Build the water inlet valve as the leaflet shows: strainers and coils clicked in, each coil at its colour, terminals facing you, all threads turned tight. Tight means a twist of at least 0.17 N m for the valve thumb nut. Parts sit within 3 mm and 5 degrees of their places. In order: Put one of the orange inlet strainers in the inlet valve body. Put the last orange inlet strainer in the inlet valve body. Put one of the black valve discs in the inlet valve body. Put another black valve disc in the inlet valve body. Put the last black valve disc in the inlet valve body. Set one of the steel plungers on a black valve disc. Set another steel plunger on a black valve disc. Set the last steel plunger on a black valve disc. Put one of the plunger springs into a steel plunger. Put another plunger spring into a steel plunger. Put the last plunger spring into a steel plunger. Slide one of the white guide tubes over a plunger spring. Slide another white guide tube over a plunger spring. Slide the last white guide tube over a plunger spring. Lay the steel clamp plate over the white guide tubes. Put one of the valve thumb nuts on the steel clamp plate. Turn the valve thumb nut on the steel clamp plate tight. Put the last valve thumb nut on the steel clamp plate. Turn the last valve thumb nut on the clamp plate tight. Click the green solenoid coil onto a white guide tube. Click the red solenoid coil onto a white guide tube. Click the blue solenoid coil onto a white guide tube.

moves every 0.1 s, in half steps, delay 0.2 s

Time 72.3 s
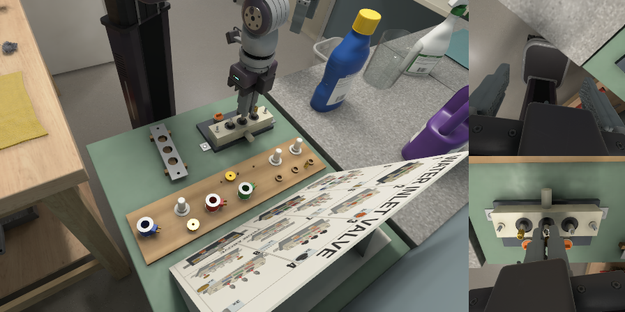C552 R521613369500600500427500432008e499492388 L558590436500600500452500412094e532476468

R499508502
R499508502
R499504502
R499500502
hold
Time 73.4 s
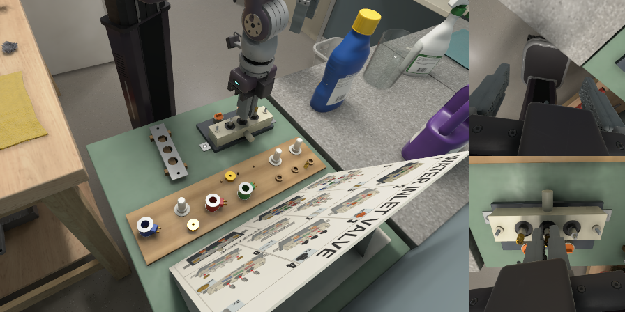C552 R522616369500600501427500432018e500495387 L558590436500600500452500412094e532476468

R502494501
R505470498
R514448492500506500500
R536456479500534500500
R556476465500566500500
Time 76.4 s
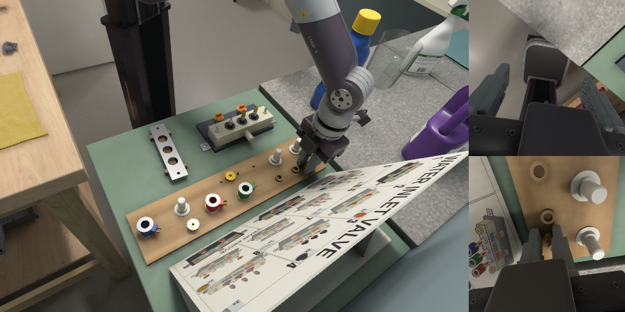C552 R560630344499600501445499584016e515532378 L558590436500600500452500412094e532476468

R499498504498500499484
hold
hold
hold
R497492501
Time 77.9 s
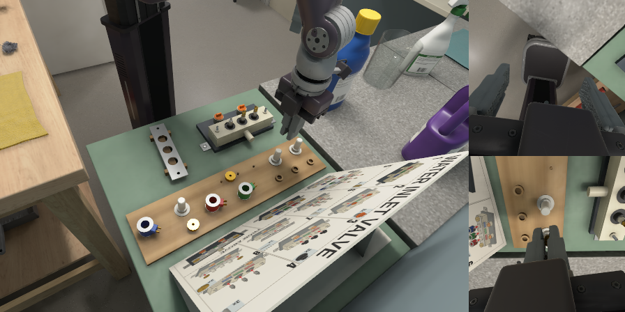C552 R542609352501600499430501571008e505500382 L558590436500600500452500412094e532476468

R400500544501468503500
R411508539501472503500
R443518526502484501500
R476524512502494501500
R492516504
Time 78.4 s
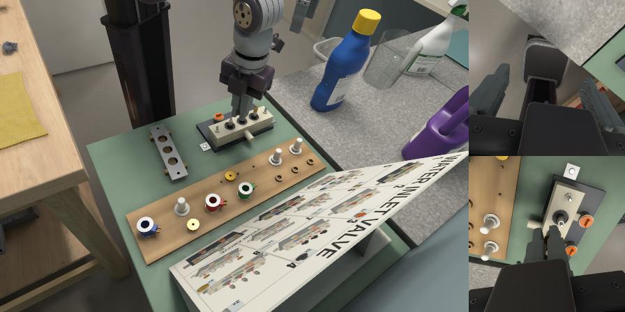C552 R515610363501600500412501548008e493489385 L558590436500600500452500412094e532476468

hold
hold
R499498504
hold
hold
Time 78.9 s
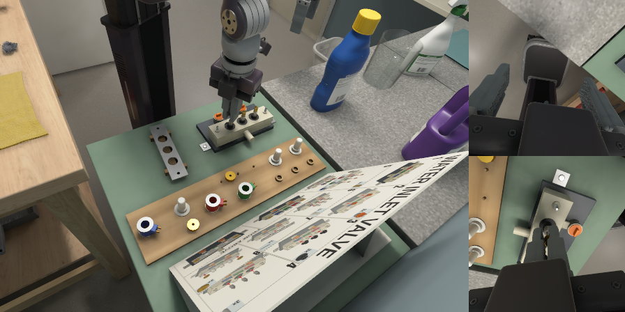C552 R513613364500600500411500545008e493491383 L558590436500600500452500412094e532476468

R501500503
R501502503
R499506502
R499508502
hold
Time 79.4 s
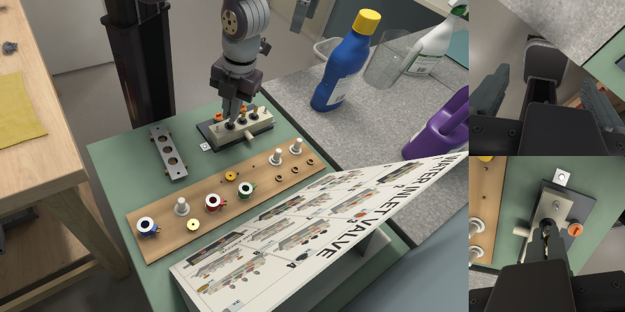C552 R513614364500600500411500545008e494492383 L558590436500600500452500412094e532476468

R499500502
hold
hold
R499504502
R499508504500500500510
R497506503500500500508
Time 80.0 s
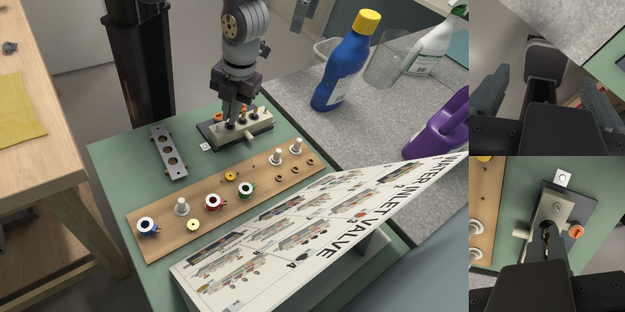C552 R513615364500600500411500545008e494493383 L558590436500600500452500412094e532476468

hold
hold
R499494502
R502476501
R510456497498496499506
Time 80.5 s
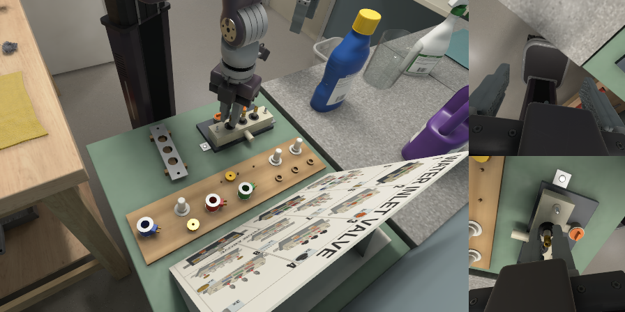C552 R513616364500600501411500545016e494494382 L558590436500600500452500412094e532476468

R533456485498478499500
R558470471500458500500
R574490462502440501500
R580504457500430500500
R580510457500426500500
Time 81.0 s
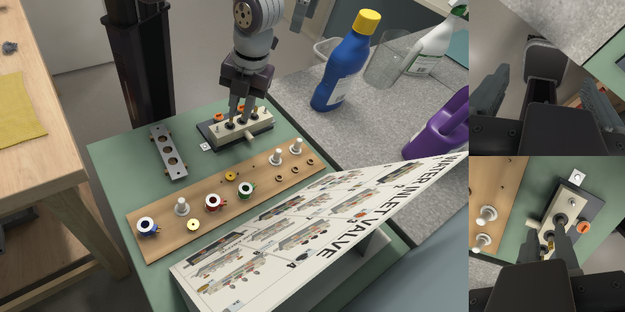C552 R520608360500600500405500530022e495490384 L558590436501600500452500412094e532476468

R577512460500428500500
R558520471499444497500
R539526482499464497500
R518518492499482497500
R504506500
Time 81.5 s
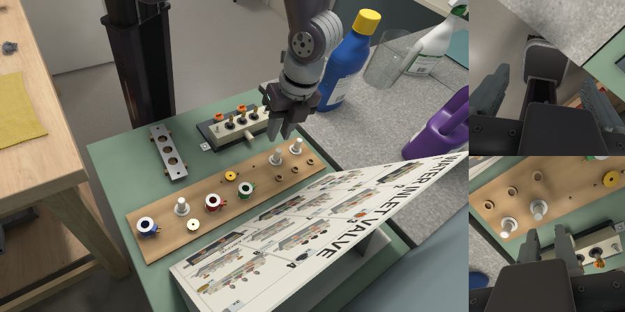C552 R540612349499600501405499468022e504503380 L558590436500600500452500412094e532476468

hold
R499498504498500499500
hold
R499498502
R499502502
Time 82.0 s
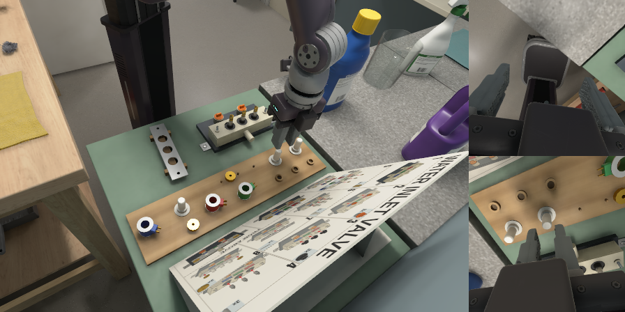C552 R542614348500600500408500461022e506506379 L558590436500600500452500412094e532476468

R499520502
R499538502
R498542499
R497536501
R499524502
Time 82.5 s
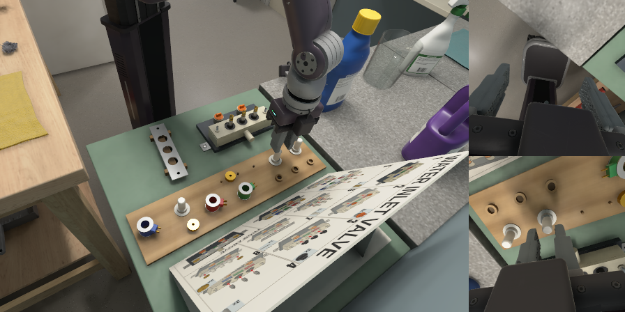C552 R542619348500600500408500461022e507510379 L558590436500600500452500412094e532476468

R499512502
R499506504
R499504504
hold
hold
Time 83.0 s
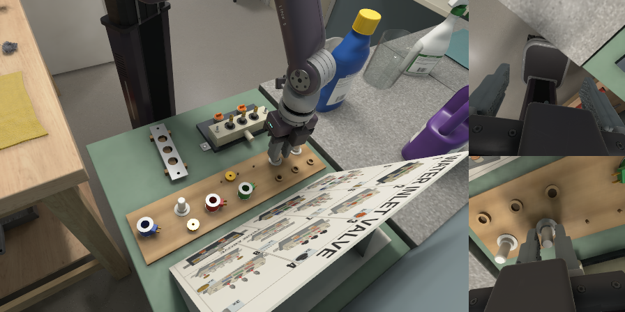C552 R542625348500600500408500461022e508515378 L558590436500600500452500412094e532476468

R499496502500500500478
hold
R499498502
hold
R499494502
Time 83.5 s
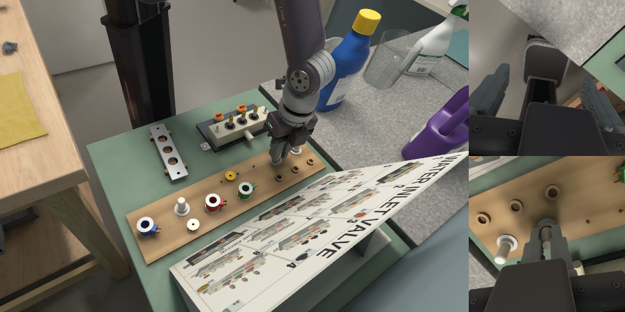C552 R542626348500600500408500461014e508515378 L558590436500600500452500412094e532476468

R499472502
R497446503
R494422511
R490412522
R477426545
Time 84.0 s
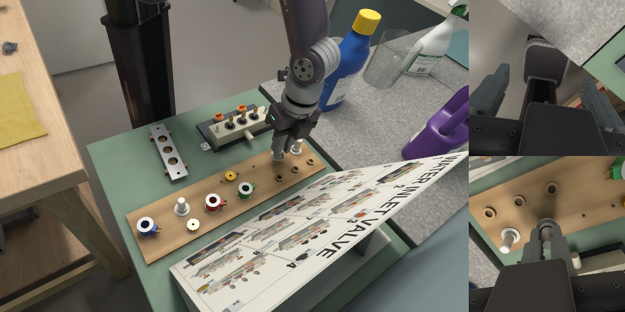C552 R542618348500600500408500461014e507510378 L558590436500600500452500412094e532476468

R464450568
R456472584
R454488588
R457504580
R464516568
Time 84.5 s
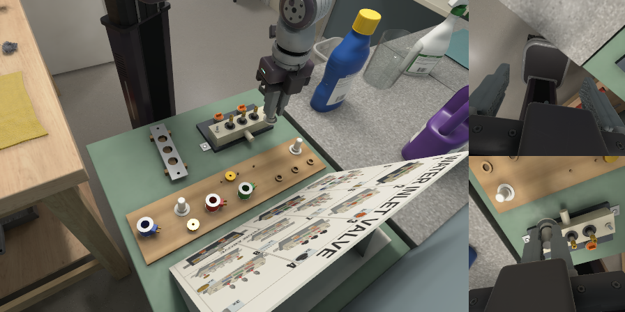C552 R534604363500600499408500461014e501492388 L558590436500600500452500412094e532476468

R478522541
R493520514
R499514504
hold
hold
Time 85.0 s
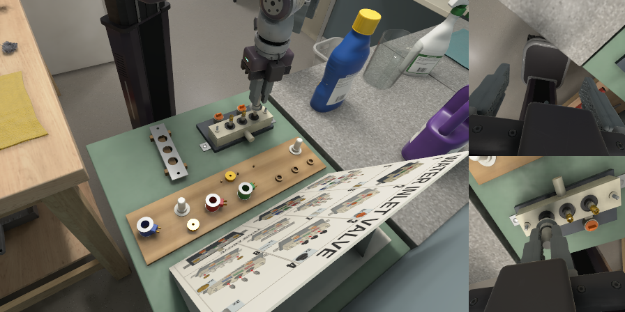C552 R528609375500600500408500461014e501489393 L558590436500600500452500412094e532476468

hold
hold
R499502502
R499508502
R499516502
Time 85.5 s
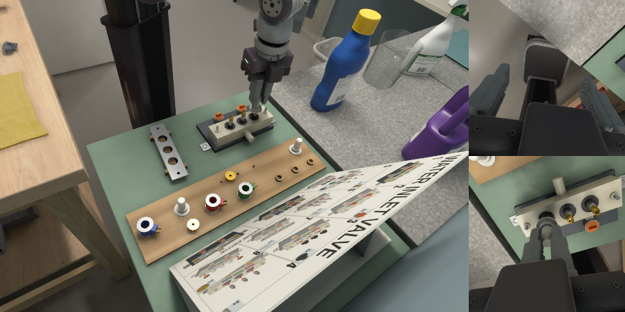C552 R528609375500600500408500461014e501490393 L558590436500600500452500412094e532476468

R497524503
R497526503
R497526501
R496524499
hold
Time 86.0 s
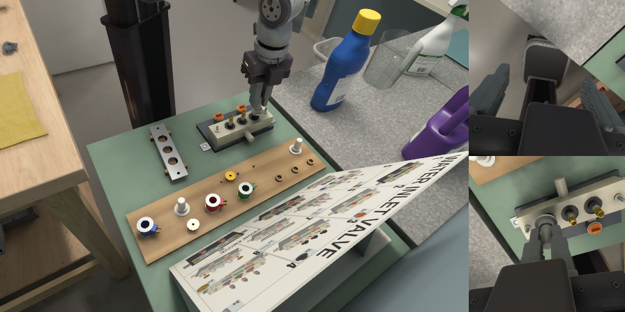C552 R529611375500600500408500461015e502492392 L558590436501600499452500412094e532476468

R496516500
hold
R496514500
R496508500
R496504500
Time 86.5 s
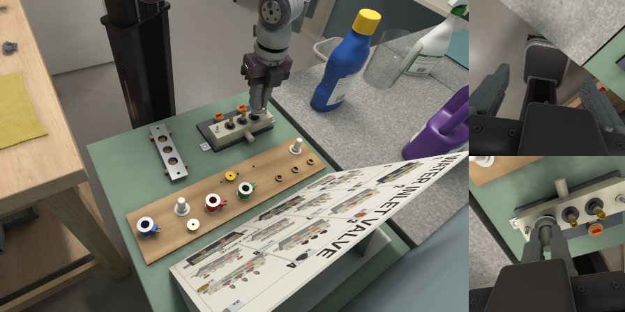C552 R529612375500600500408500461014e503493392 L558590436500600499452500412094e532476468

R496502500
hold
hold
hold
R497500501
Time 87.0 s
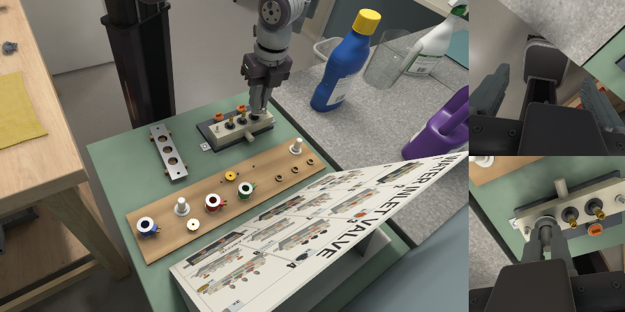C552 R529612375500600500408500461014e502492392 L558590436500600500452500412094e532476468

R499498504
R499496504506500502500
R497496503511500504500
R497496501515500506500
R497496503516500508500
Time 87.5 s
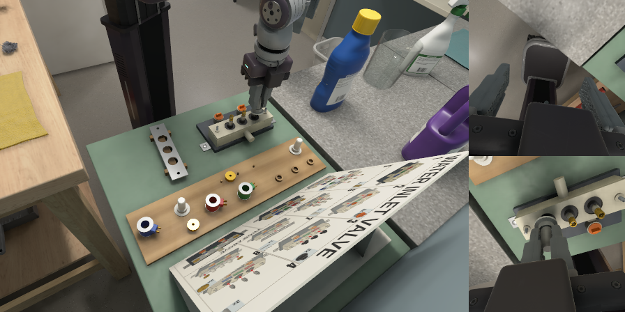C552 R529612375499600503408500461014e502492392 L558590436500600500452500412094e532476468

R499494504516500508500
R499494504517500506500
R496496505517500506500
R497494503513500505500
R499494502507500503500
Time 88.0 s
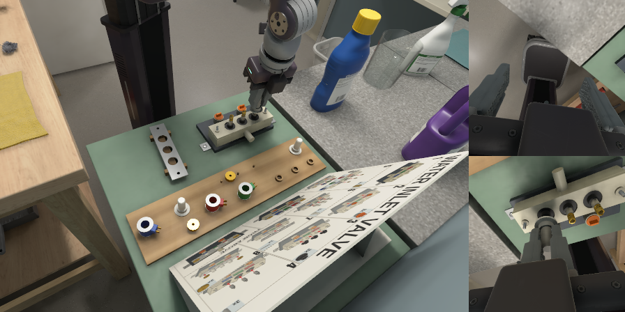C552 R528611375492598518408500461014e503495388 L558590436500600500452500412094e532476468

R499494502504500501500
R497494501
R499494502
R499494504
hold
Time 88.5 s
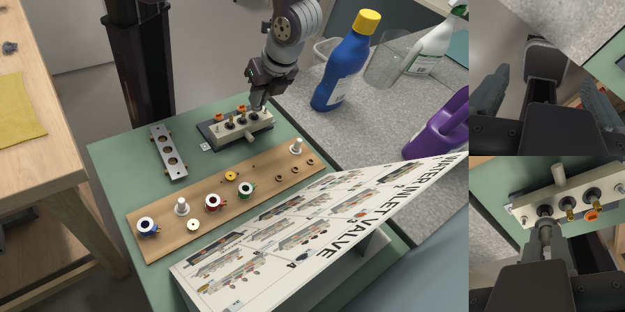C552 R528610375490597524408500461014e503496386 L558590436500600500452500412094e532476468

hold
hold
R499506502
R499510502
R497510501
R497508501
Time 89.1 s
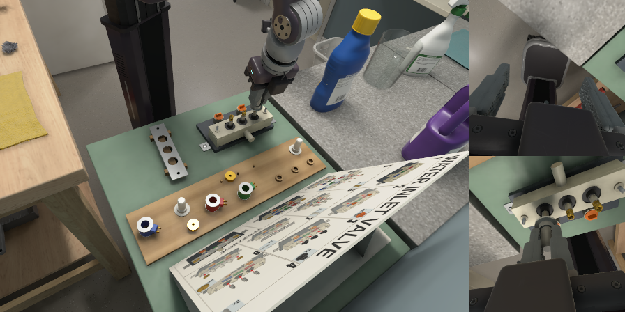C552 R528610375490597523408500461014e503496386 L558590436500600500452500412094e532476468

R499506502
R499504502
hold
hold
hold
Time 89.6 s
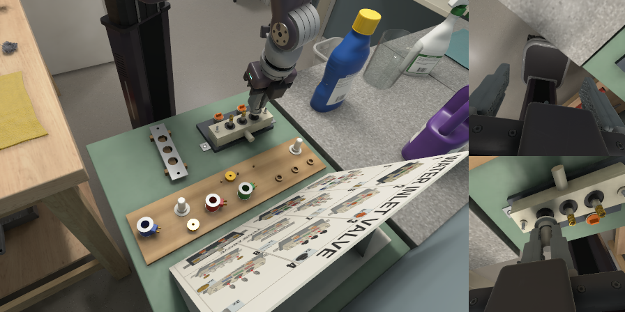C552 R528612375490597523408500461014e504498385 L558590436500600500452500412094e532476468

R499508504
R499518504
R499518502
R500512500
R499506502
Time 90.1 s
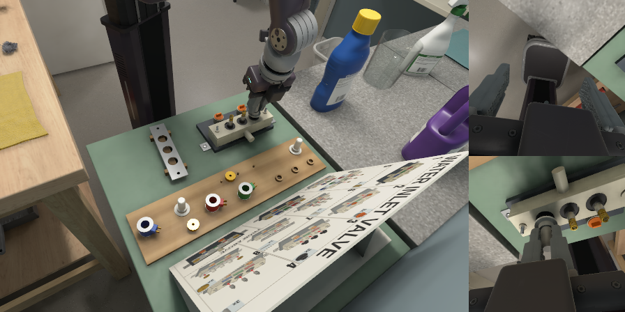C552 R528615376490597524408500461014e504500385 L558590436500600500452500412094e532476468

hold
hold
hold
R497500501
R497498501
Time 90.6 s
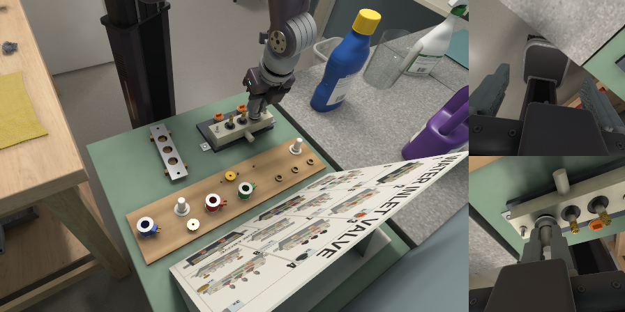C552 R528616375490597523408500461014e505501384 L558590436500600500452500412094e532476468

R499496502
hold
hold
R497498501
R497500501
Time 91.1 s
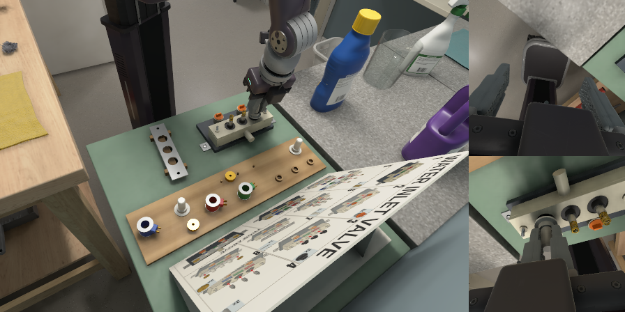C552 R528615375490597523408500461014e505501385 L558590436500600500452500412094e532476468

R499502502
R499502502
R499504502
hold
hold
hold
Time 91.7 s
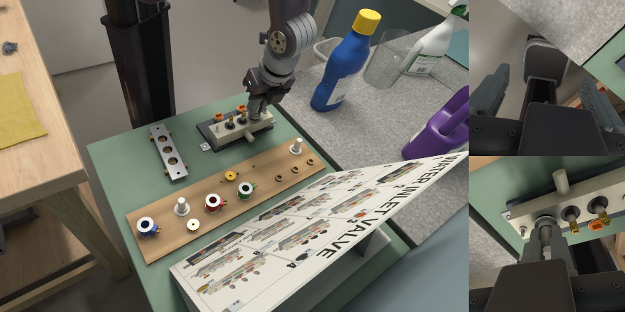C552 R528616375490597524408500461014e505501384 L558590436500600500452500412094e532476468

R497502503
hold
hold
hold
hold
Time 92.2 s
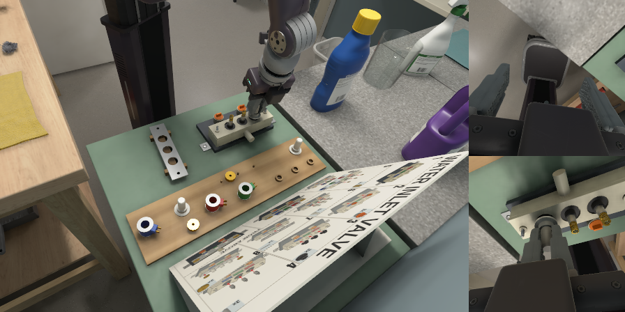C552 R528616375490597523408500461014e505501384 L558590436500600500452500412094e532476468

R497502503
hold
hold
R497502501
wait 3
R499500502
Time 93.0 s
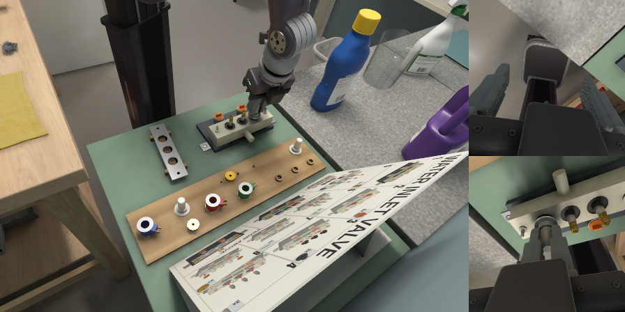C552 R528616375490597524408500461014e505501384 L558590436500600500452500412094e532476468

hold
hold
R501502503
R500502504
R498502506
R497498503
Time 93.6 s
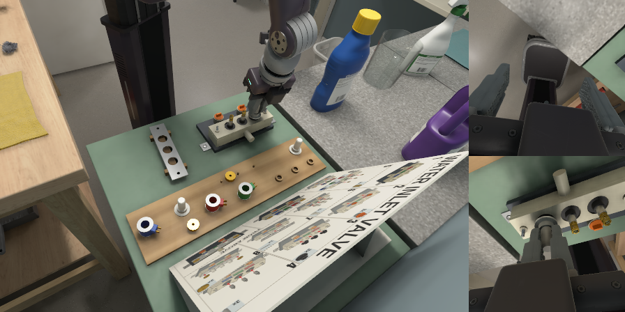C552 R528616375490597523408500461014e505501384 L558590436500600500452500412094e532476468

hold
R497498501
hold
hold
R499500502
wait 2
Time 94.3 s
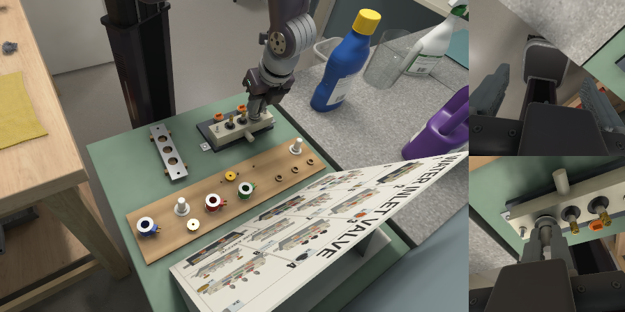C552 R528616376490597523408500461014e505501384 L558590436500600500452500412094e532476468

hold
R497504501
R497510501500500500510
R499508502500500500508
hold
R499498502
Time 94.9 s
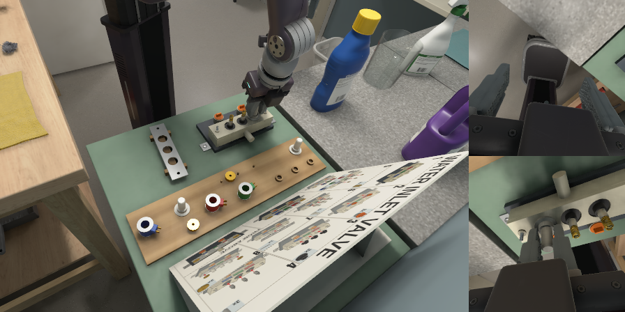C552 R528618375490597524408500461024e505502384 L558590436500600500452500412094e532476468

R499492502
R499472502
R503450499
R525444486496498499500
R549450471491494496500
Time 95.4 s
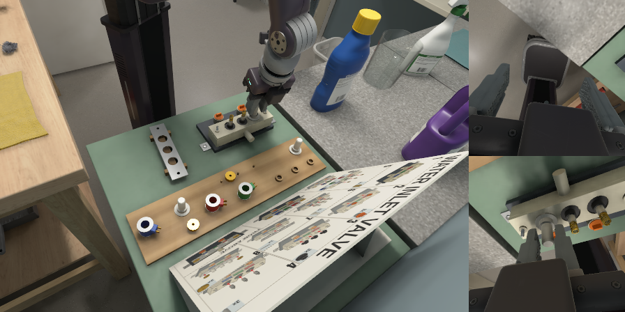C552 R528614375490597523408500461022e505501385 L558590436500600500452500412094e532476468

R569476458485488494500
R581502449480484490500
R586514447477484487500
R582518452480484486500
R558528464485488490500
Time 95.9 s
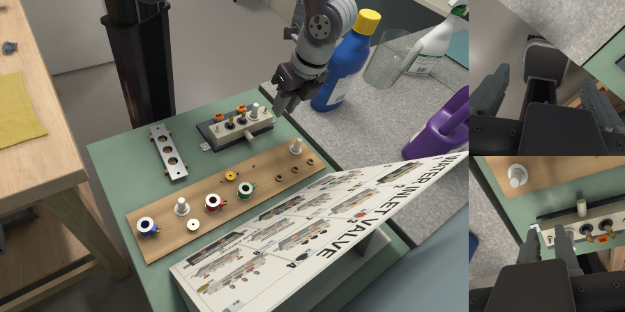C552 R544608365494599511412500452022e507499386 L558590436500600500452500412094e532476468

R536534479488492493500
R516524491
hold
hold
hold
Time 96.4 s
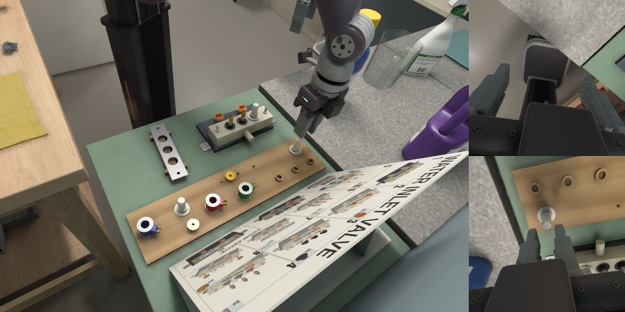C552 R556614358499600500416499445022e513510386 L558590436500600500452500412094e532476468

hold
hold
R497500501
hold
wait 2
R499520502
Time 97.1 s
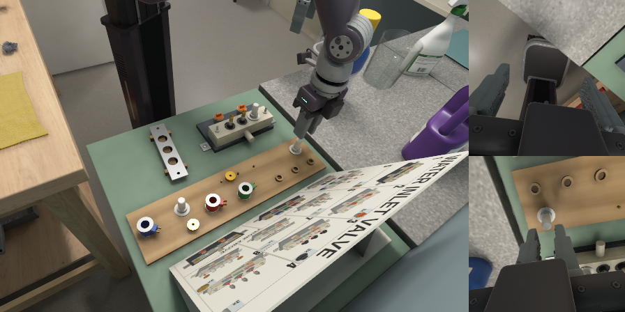C552 R556614358500600500416500445022e513510386 L558590436500600500452500412094e532476468

R500540500
R500544500
R499536502
R499524502
R497512503
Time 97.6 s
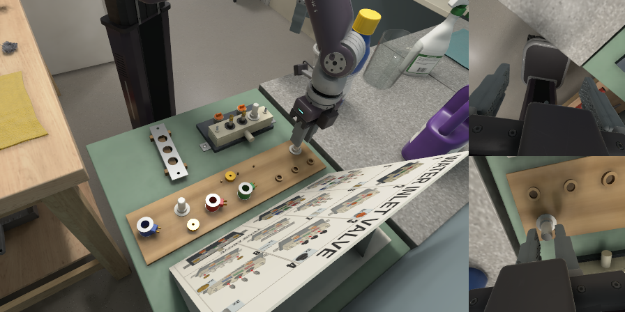C552 R556623357499600500416499445022e514515385 L558590436500600500452500412094e532476468

R499506502
R499504502
hold
hold
R499498502501500498478
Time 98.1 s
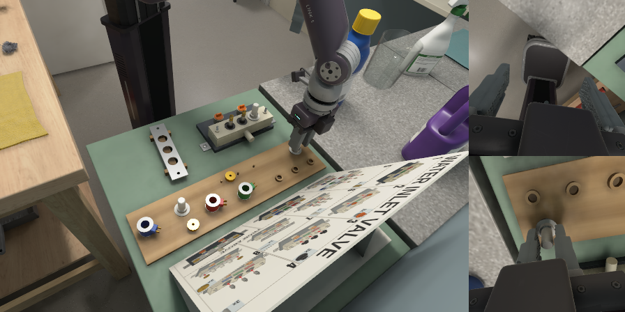C552 R556626357500600500416500445022e515519385 L558590436500600500452500412094e532476468

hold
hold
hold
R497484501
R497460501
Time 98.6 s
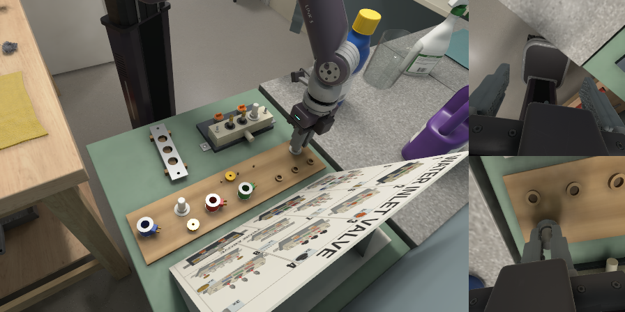C552 R556626357500600500416500445014e515519384 L558590436500600500452500412094e532476468

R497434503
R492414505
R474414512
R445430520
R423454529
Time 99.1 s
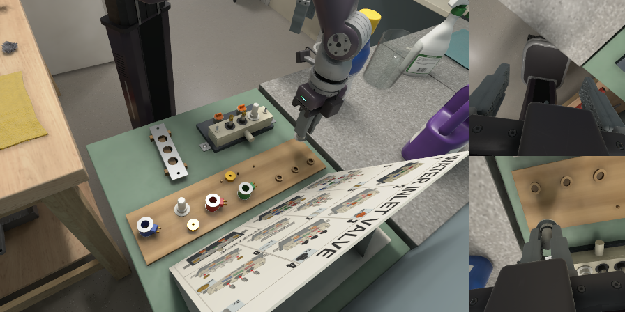C552 R555611358501600500416501445015e512508386 L558590436500600500452500412094e532476468

R411476533
R406490533
R404496534
R413504532
R428520526
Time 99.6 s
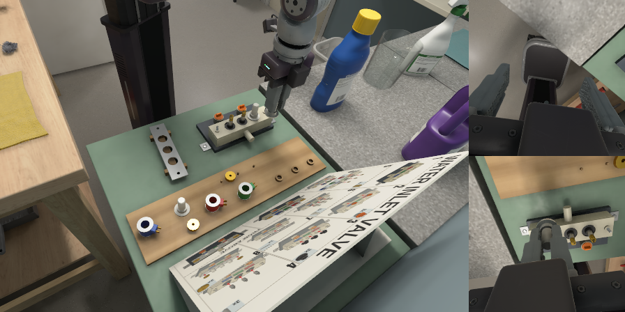C552 R534603365501600500416501445014e501490390 L558590436500600500452500412094e532476468

R452530518
R478528509
R494518504
R499506502
hold
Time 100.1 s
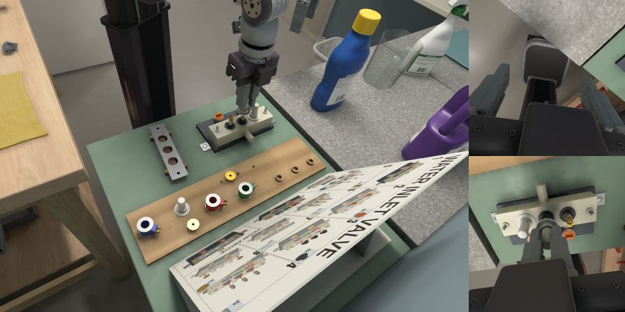C552 R521609369500600500416500445014e496488390 L558590436500600500452500412094e532476468

hold
hold
R499502502
R502504501
R502504501
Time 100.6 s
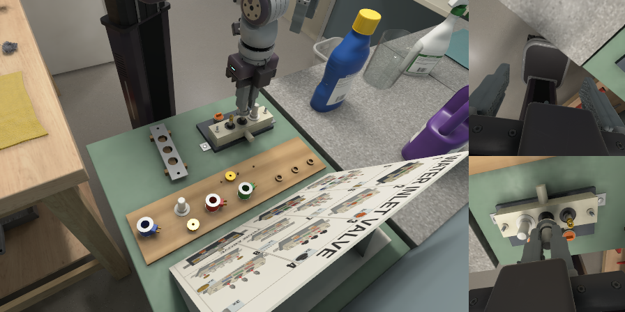C552 R521609369500600500416500445014e496489389 L558590436500600500452500412094e532476468

R499504502
R499506504
R499506502
hold
hold
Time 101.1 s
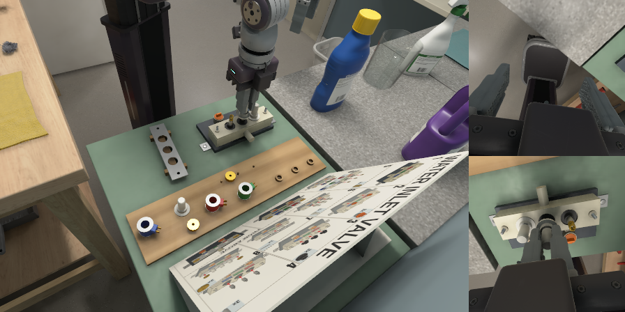C552 R521611370500600500416500445014e497491389 L558590436500600500452500412094e532476468

hold
R499508504
R499516504
R499516504
R499512504
R499506502
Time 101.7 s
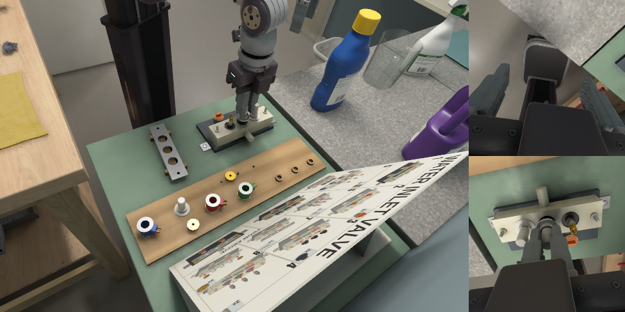C552 R521613369500600500416500445014e498493388 L558590436500600500452500412094e532476468

hold
hold
R497504501
R497510501500500500510
R499506502500500500508
